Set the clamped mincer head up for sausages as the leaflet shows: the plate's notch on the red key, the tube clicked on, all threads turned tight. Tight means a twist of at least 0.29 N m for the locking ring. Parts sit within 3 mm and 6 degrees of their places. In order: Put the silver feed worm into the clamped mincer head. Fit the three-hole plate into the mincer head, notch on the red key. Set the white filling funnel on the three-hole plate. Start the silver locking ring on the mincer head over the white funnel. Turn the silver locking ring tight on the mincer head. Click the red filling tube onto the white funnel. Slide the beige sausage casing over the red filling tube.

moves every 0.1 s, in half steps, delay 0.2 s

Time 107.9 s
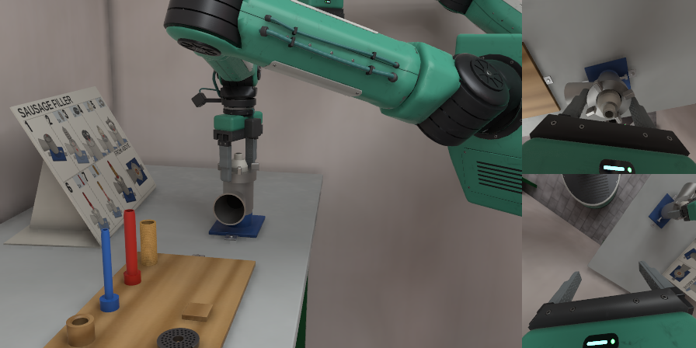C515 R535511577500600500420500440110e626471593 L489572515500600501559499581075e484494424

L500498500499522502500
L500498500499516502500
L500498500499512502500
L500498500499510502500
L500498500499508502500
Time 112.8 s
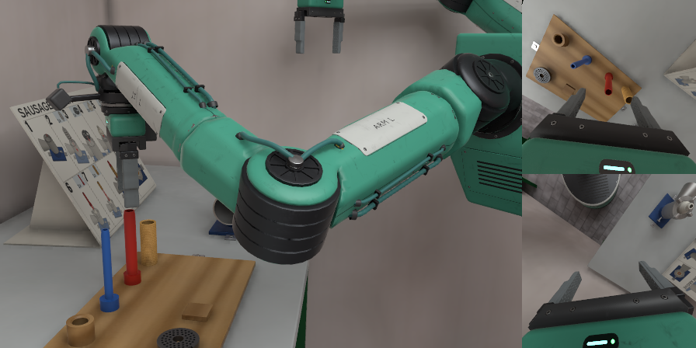C515 R535511577500600500420500440110e626471593 L449562443500600500466500594086e507544379

L504516498499500502460
L504534498499500502473
L503550500500500500500
L504566498
L504574498
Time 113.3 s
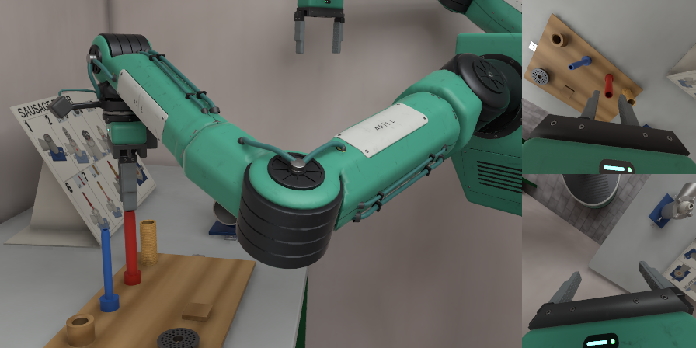C515 R535511577500600500420500440110e626471593 L449567443499600500466500594036e508546379

L503568500
L503554500e508502493
L503534500e505498494
L503518500e501500498
L503506500
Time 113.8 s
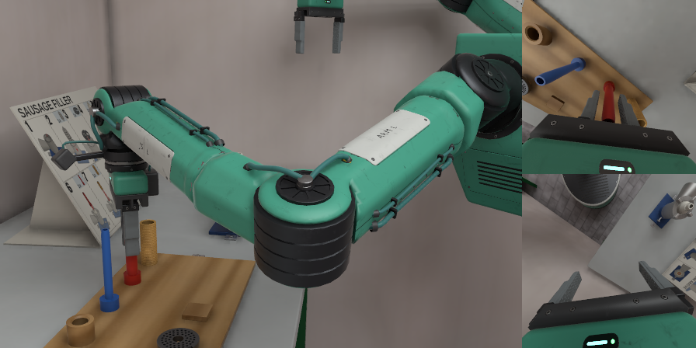C515 R535511577500600500420500440110e626471593 L449585443500600500466500594036e512549376

hold
hold
L503498500
L503498500500500500464
hold
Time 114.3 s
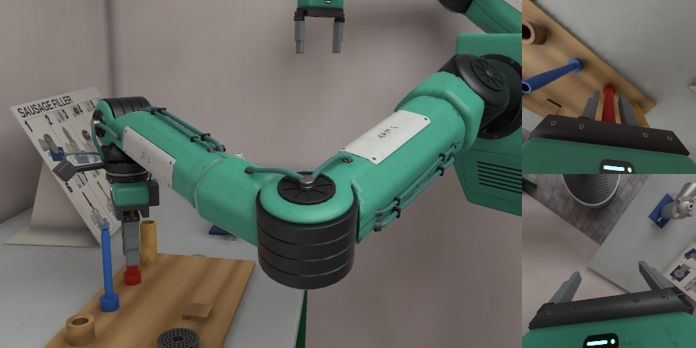C515 R535511577500600500420500440110e626471593 L449588443500600500466500594036e513550376

hold
hold
L503496500
L503486500
L503474500
L503452500
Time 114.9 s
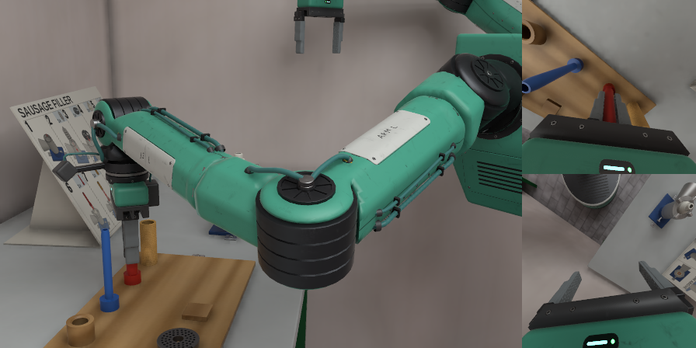C515 R535511577500600500420500440110e626471593 L449588443500600500466500594017e513550376

L505432504
L514420521
L523416539
L534420557
L543430572
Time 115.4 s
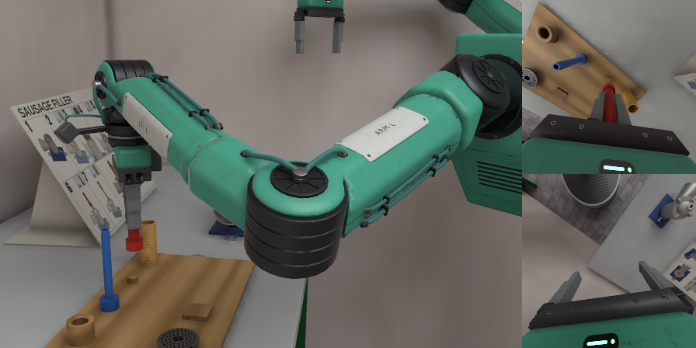C515 R535511577500600500420500440110e626471593 L451572446500600500466500594017e510547378

L548442581
L551450587
L553456588
L553460591
L555464592
